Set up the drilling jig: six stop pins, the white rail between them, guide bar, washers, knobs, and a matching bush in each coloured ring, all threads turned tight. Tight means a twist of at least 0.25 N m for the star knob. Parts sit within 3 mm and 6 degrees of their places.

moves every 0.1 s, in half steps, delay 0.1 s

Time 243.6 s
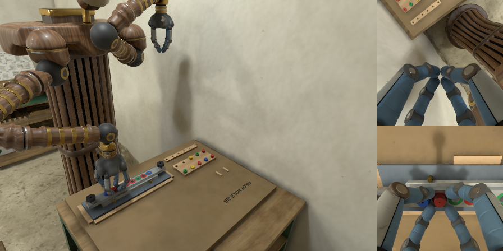C528 R426696458500600500600500498037t500471679i529500679m500528679r472500679e344594403 L467564586500600501444500417010t500514679i514500678m500485679r486500678e418540509

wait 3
R500496503
R500482503
R501466504e506474498
R510458510500504500500
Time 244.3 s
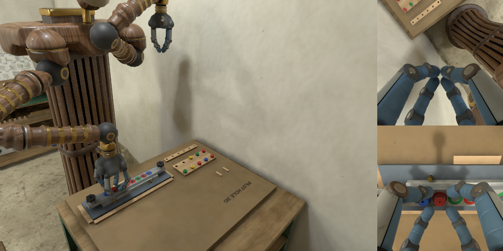C528 R426694458500600500600500498040t500470679i530500679m500530679r470500679e344593403 L467564586500600501444500417010t500514679i514500678m500485679r486500678e418540509

R524458520500508500500
R553470535500516500500
R578484549500520500500
R590494558500522500500e620524509
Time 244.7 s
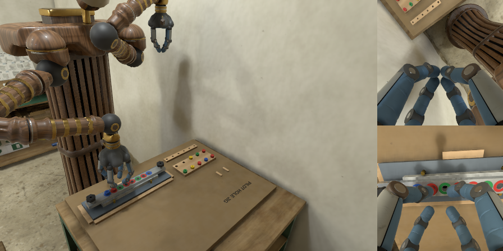C528 R435685464500600500599500489040t500470679i530500679m500530679r470500679e358593402 L467564586500600501444500417010t500514679i514500678m500485679r486500678e418541509

R591498560500522500500e617524514
R588498560499522498500
R588498560499522498500
R587498558499522498500e604524533
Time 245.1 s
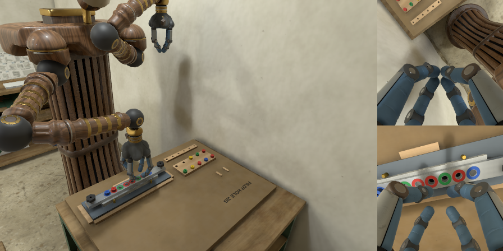C528 R453685475500600500597500474040t500470679i530500679m500530679r470500679e378597405 L468565586500600501444500417010t500514679i514500678m500485679r486500678e418541509

R590498558499522498500e603518539
R590498558499522498500e599516544
R588498560500522497500e591514547
R588498560500522497500e587514551
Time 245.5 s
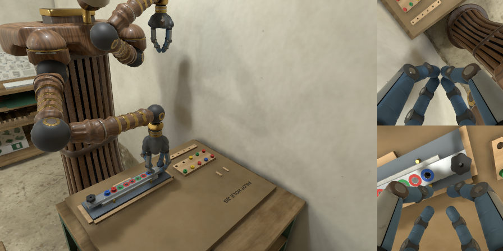C528 R473685487499600499591501457040t500470679i530500679m500530679r470500679e402601414 L467564586500600501444500417010t500514679i514500678m500485679r486500678e417541509

R590500558500522497500e582516554
R588502557500522497500e581512560
R584508555499522498500e574512560
R573532549500520497500e560526558
